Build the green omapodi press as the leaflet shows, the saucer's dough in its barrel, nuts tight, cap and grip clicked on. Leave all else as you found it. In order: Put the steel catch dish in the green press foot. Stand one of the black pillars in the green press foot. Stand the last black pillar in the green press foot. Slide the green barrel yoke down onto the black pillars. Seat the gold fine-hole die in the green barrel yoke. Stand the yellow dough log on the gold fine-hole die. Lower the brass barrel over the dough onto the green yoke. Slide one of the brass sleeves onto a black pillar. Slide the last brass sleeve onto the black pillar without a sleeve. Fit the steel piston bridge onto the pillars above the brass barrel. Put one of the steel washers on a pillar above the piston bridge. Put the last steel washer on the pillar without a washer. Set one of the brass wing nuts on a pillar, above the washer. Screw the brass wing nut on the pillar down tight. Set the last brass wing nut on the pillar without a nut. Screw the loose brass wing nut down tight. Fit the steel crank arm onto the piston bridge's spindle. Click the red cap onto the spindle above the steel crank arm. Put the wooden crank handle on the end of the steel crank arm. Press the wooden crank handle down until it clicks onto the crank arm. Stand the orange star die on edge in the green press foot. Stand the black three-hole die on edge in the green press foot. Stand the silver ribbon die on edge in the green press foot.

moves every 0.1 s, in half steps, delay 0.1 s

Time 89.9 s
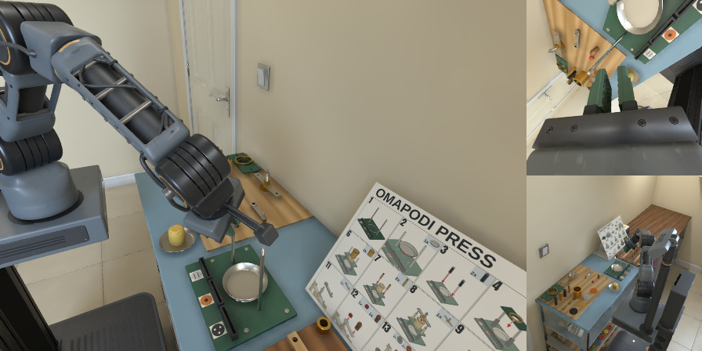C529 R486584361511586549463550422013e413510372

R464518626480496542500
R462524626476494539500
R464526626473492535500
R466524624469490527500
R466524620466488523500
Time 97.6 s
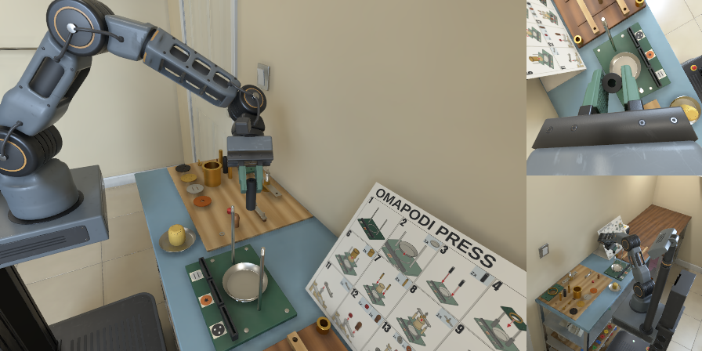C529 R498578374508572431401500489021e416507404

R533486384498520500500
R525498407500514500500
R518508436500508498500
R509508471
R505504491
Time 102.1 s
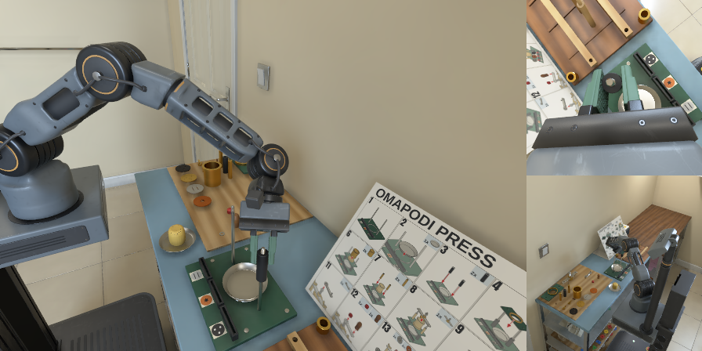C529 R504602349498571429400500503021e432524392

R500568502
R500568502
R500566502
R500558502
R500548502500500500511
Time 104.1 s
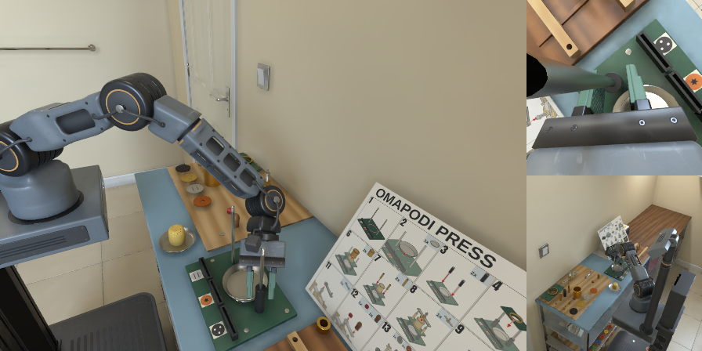C529 R504624349497571429400500504032e439538391

R502420540
R501398526500500502500
R501382512
R499376506498500502503
R496378517498496502500
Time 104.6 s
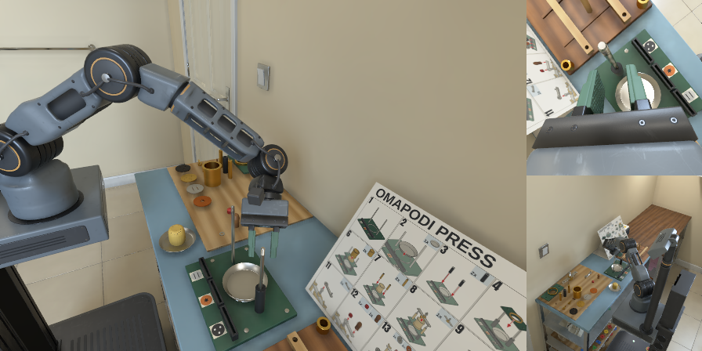C529 R504600357497571429400499503032e433525396

R489390535498490504500
R479432570497478506500
R470476601495468509500
R466510618495462511500
R466522618495460509500
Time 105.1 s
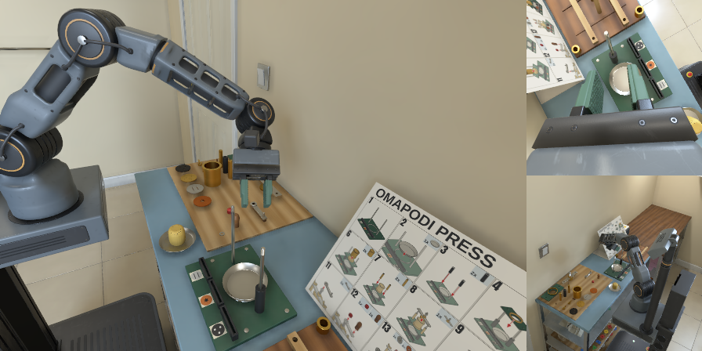C529 R499582373507568427401494485035e421511402

R468528618497458508500
R468528620497458506500
R466530620497458506500
R466530620498456504500
R466528620500456504500
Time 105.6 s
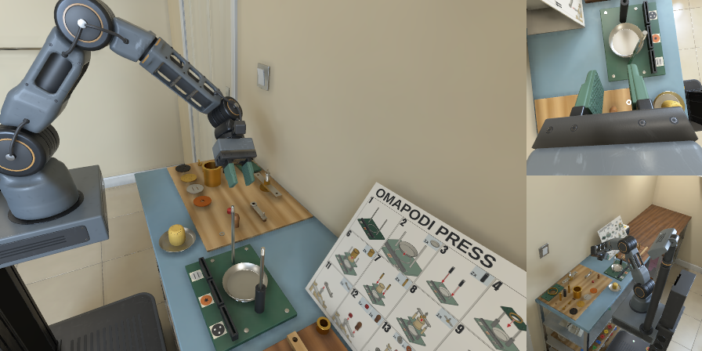C529 R489589404530567432414487450035e412505414

R466528622500456504500
R466530622500456502500
R466530622502456500500
R466530620504458502500
R466530624504458502500
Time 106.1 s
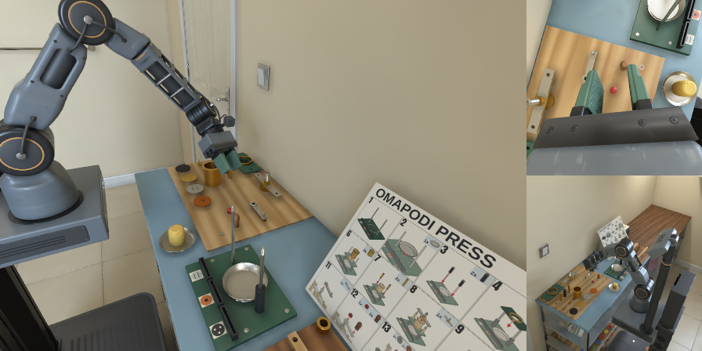C529 R480596435553567448441486421035e405504425

R466530624506460501500
R464530624506460499500
R464528624508460499500
R464528624508462501500
R462528624510462501500
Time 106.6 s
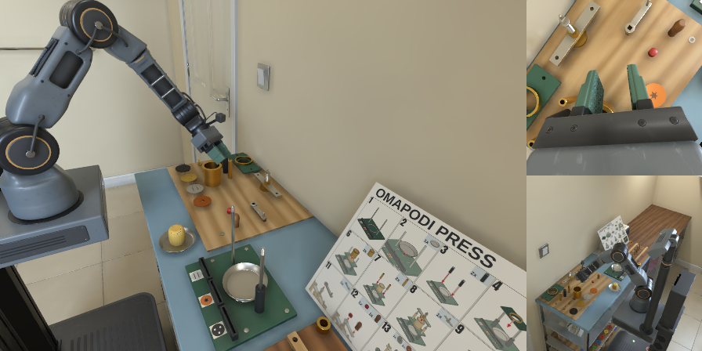C529 R470604467567569474473490404035e400507436

R462530624510464501500
R462530622510466499500
R465530616510468499500
R476538585510476501500
R489544547506488501500
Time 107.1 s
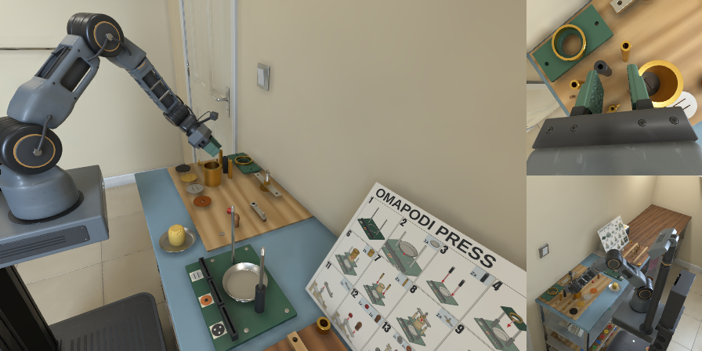C529 R460612498571570500503498400035e396513448

R498532518
R501512506502498500500
hold
hold
hold
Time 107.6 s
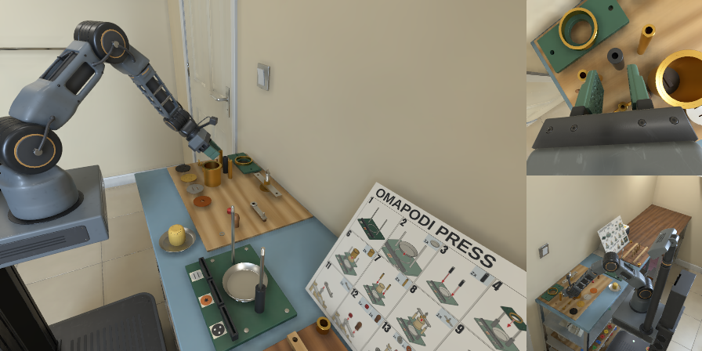C529 R459617501571570505506500400035e397517452

R500500500
R506504497
R516514494
R525522493
R530528497
R528528501
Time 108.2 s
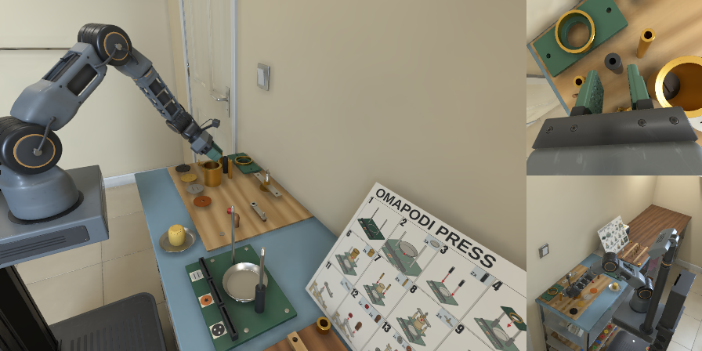C529 R462619501571570504506500400035e399519452

R526528501
R520520502500500500475
hold
hold
hold
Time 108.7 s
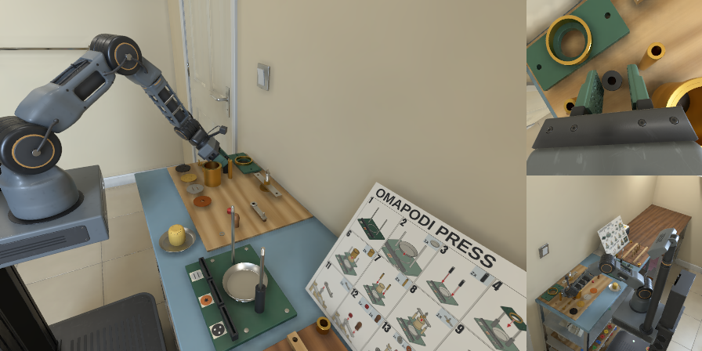C529 R468625501571571504506500400033e403525454

hold
hold
R500482498
R500448498
R503414490500502500500
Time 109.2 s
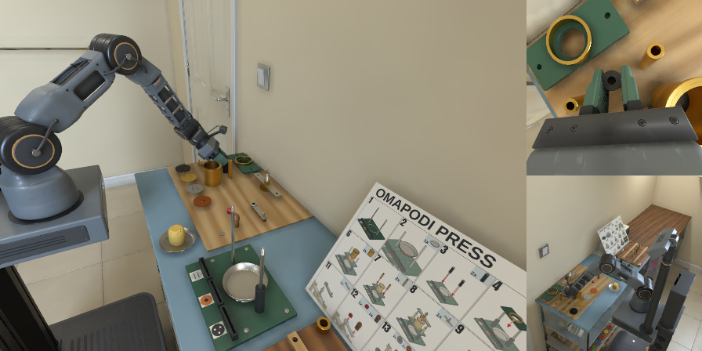C529 R468624501571570504506500400020e403524454

R505390471500504500500
R510392443500508500500
R515412410500514500500
R519438386498518500500
R521458373498520500500
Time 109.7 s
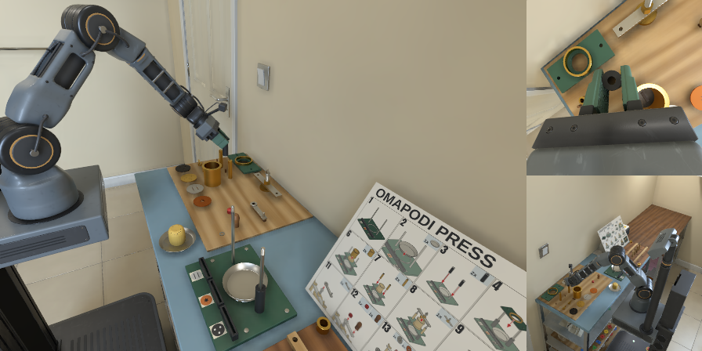C529 R470600490571571501501500400020e397507440

R521468367500522500500
R521472365500524500500
R521472365500526500500
R522472363498528500500
R523472365498528500500
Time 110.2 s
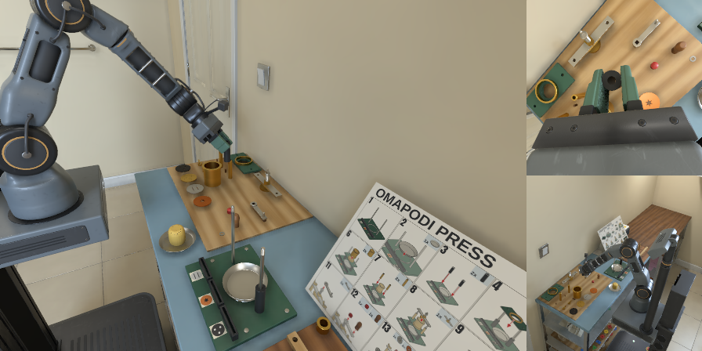C529 R475590456570571487481500402020e394498422

R521472365500528500500
R520470363500530500500
R521470365498530500500
R523470365498530500500
R521472365500530500500
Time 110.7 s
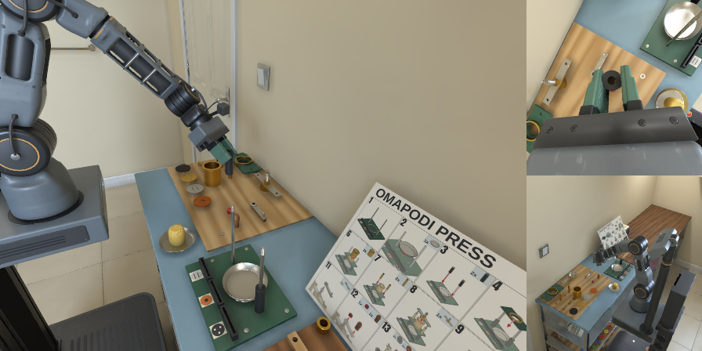C529 R481583422564571470458500409020e390493410

R520472363500530498500
R521470365498528498500
R517480384498524500500
R513494412500518500500
R509504447500512500500
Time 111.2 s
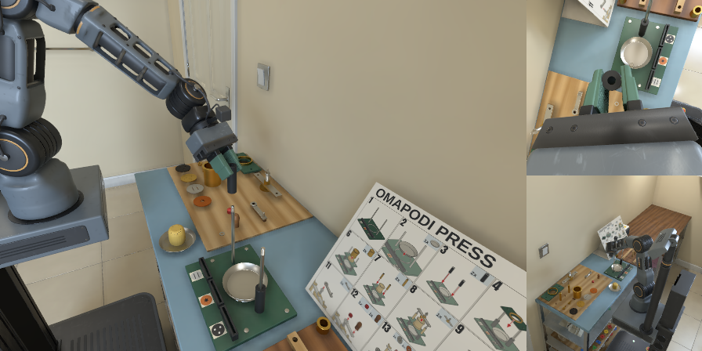C529 R486576388555571456437500422020e390493402

R506504477
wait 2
R500500500
hold
R498502500
R496506502
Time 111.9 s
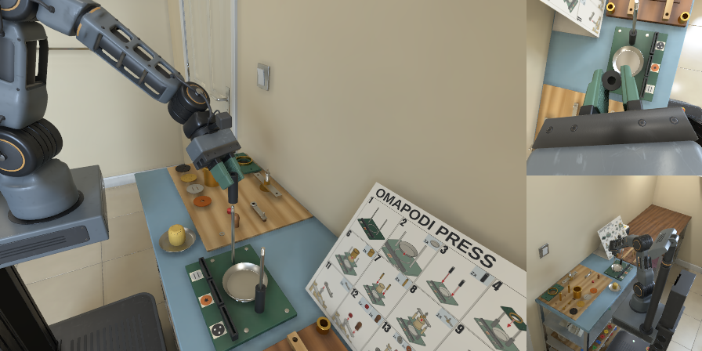C529 R487577381552571453433500426020e392493401

R496510502
R496512500
R500510498
R504508496
R504508496
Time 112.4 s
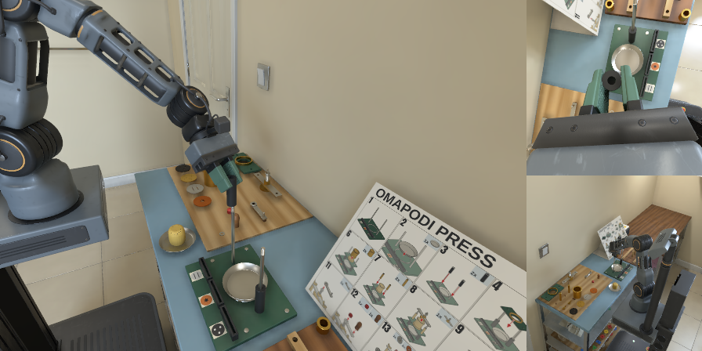C529 R486579382552571453433500426020e392494401

R502510498
R500512500
R500512502
R500512500
R500512500
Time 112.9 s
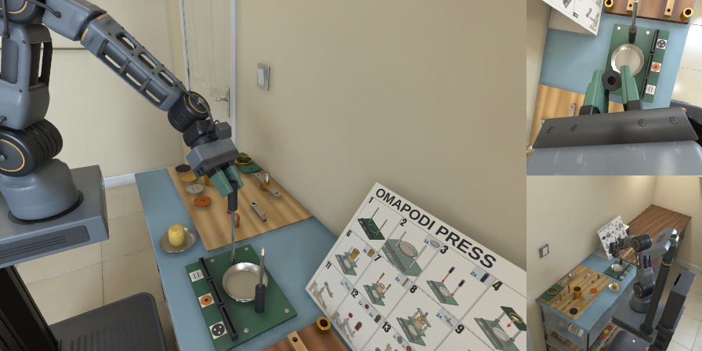C529 R487581381552571453433500426020e394494401

R500512500
R500512500
R498510500
R498506500
hold
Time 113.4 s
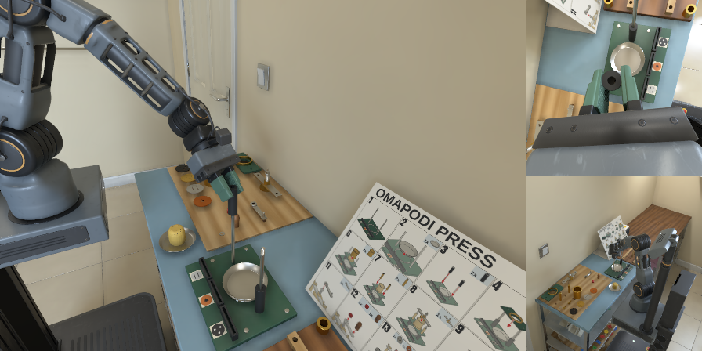C529 R487585381552571453433500426020e396495401

hold
R500530500
R500558500
R500578500
R500580500
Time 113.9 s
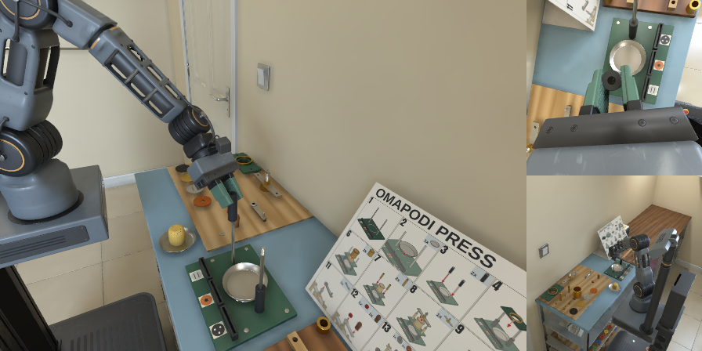C529 R487591381553571453433500426020e400497401

R500582500
R500582500
R500582500
R500580502
R500572500
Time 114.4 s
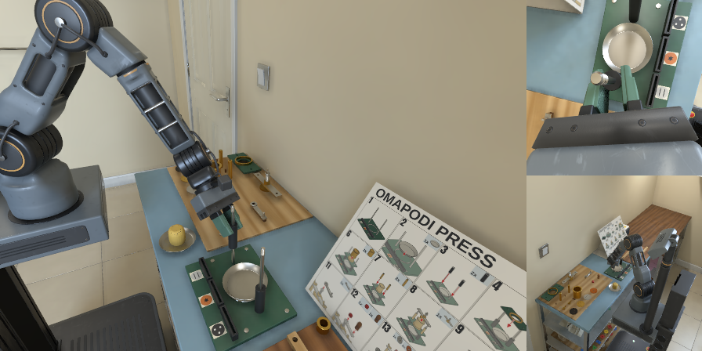C529 R487612381553570453433500426020e415506402

R500560500500498500512
R498536500
hold
hold
R500500500
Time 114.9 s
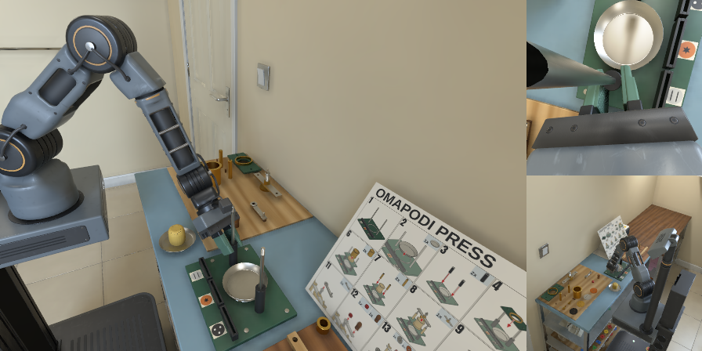C529 R487624381553570453434500425020e423513402

hold
hold
hold
R485478514
R471460533498498502540
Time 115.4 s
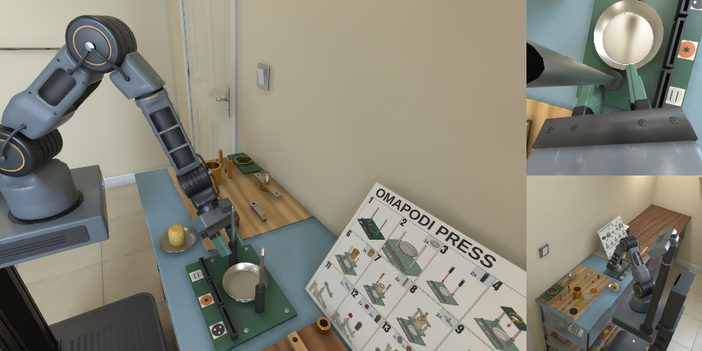C529 R487624381553570453434500425032e424513402

R473454567489488509540
R485464594480476516540
R497474615474466521540
R502482622474464525540
R506484624475464527540
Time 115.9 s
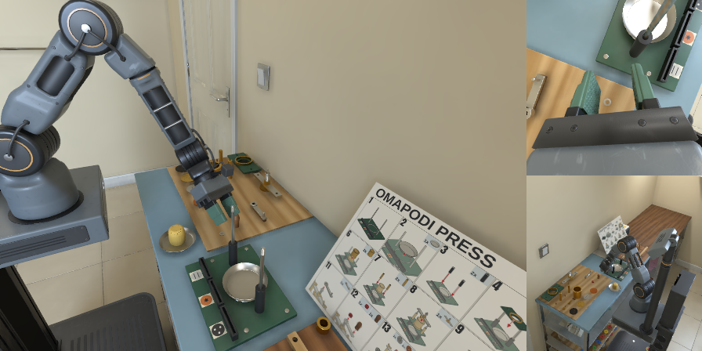C529 R482615403554570452450481416048e415507412

R508486624477466528537
R507486626481466528500
R506486624485468528500
R506486624489468529500
R505486626491468531500
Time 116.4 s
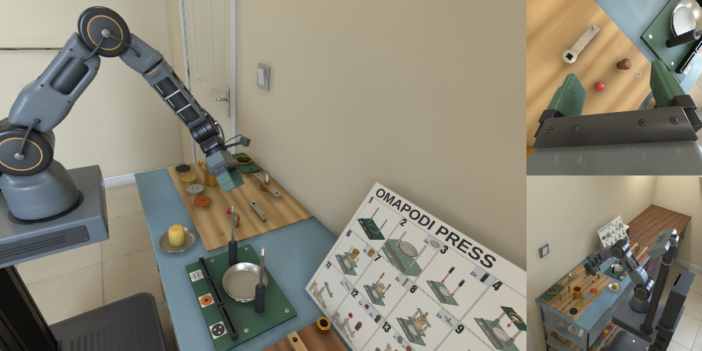C529 R483611435549574455484457411090e412510427

R504488624497468532500
R504488624501466532500
R505488626505464534500
R505486628509462533500
R505486628515458533500
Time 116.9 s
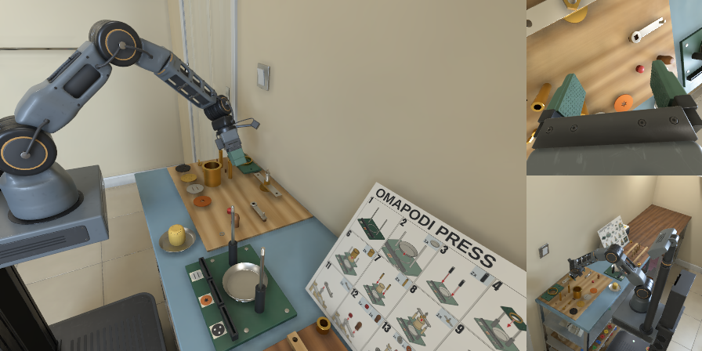C529 R483607469537587468524457413090e412516438

R505488628519454530500
R505488628523452528500
R505490628527448525500
R504504624530446521500
R504524616530446517500
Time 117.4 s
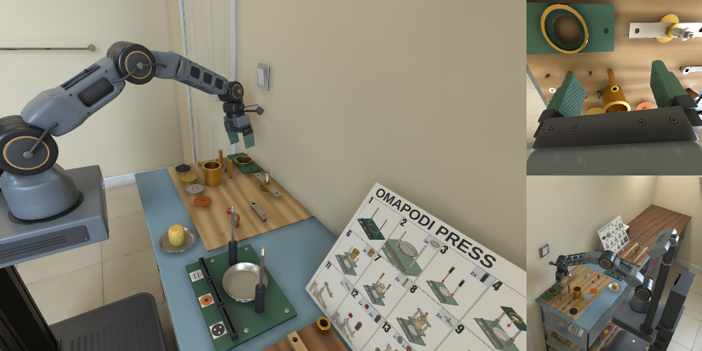C529 R484604503520598498567485427090e416528446

R505562588525458510500
R506590556519472504500
R505592526512486501500
R503574508
R502540498
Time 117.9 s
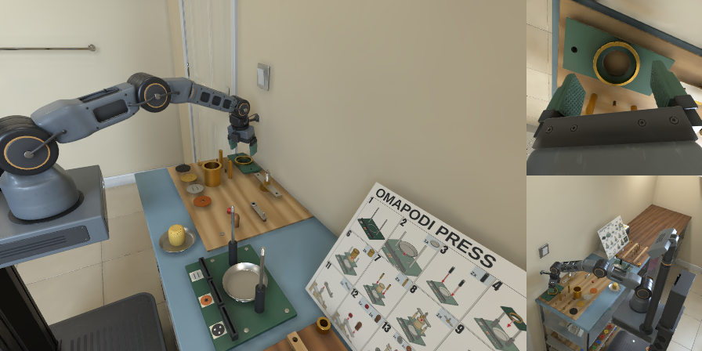C529 R484621520511598519585501448090e421548453

R502516496
hold
hold
R504512502
R504526504
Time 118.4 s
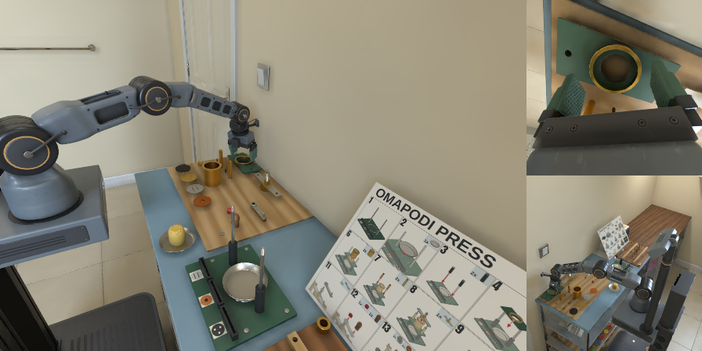C529 R484625520511597519585501448090e422550453

R505534506
R503528506500500500477
R502516504
hold
hold
